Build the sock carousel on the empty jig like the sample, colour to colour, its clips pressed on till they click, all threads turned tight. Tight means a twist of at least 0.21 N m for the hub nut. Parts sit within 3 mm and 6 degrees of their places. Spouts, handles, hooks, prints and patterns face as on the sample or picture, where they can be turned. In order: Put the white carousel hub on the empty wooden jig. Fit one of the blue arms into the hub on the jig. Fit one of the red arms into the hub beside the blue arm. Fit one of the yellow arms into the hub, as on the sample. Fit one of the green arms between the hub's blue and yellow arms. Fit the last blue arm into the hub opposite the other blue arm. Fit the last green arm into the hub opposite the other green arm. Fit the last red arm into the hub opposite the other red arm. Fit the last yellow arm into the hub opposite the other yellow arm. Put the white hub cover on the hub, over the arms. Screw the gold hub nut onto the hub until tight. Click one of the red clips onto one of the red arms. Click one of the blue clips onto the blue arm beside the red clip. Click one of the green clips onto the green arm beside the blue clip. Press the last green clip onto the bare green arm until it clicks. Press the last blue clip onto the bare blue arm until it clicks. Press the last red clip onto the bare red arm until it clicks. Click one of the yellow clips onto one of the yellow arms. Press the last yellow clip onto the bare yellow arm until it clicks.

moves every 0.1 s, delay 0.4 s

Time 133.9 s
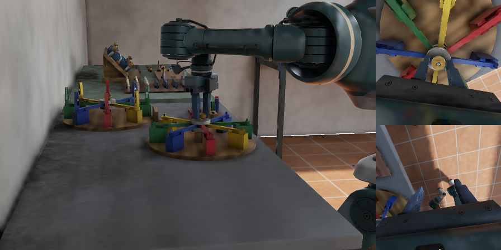C514 R590567679500600500599500515069e664515664 L508586615501600499551500586039e490522543

L500500500500444500500e499498499
L500499500500444500500
L500499500500444501500
L500500500500444501500
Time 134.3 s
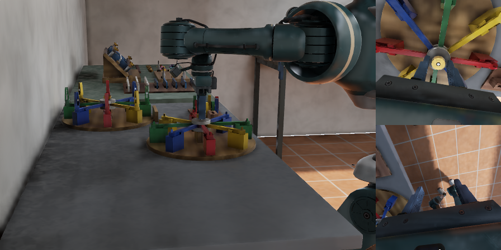C514 R590567679500600500599500515069e664515664 L508586615500600499473501596039e490522543

L500501500500444500500
Re499500500 L500500500500444500500e500498500
L500500500500444500500
L500500500500444501500
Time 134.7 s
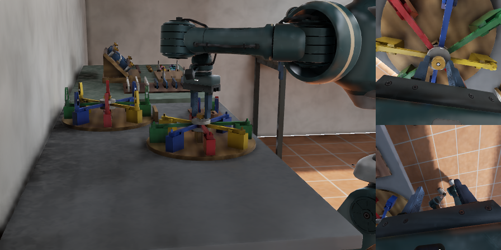C514 R590567679500600500599500515069e664515664 L508586615500600499417501556039e490521543

L500500500500444501500
L500500500500444500500
Re500500500 L500500500500444500500e500497500
L500500500500443500500
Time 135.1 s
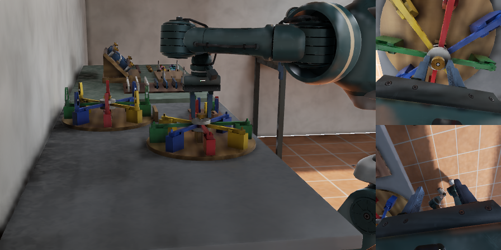C514 R590567679500600500599500515069e664515664 L508586615501600499405500469039e490521543

L500500500500444501500
L500500500500444501496
L500500500500444500500
L500500500500447500500
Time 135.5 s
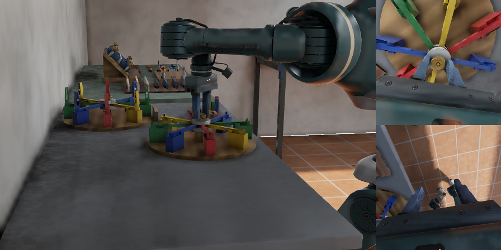C514 R590567679500600500599500515069e664515664 L508586615501600499456499410039e490521543

L500500500500466500500
L500500500500487500500
hold
L500500500500500500485
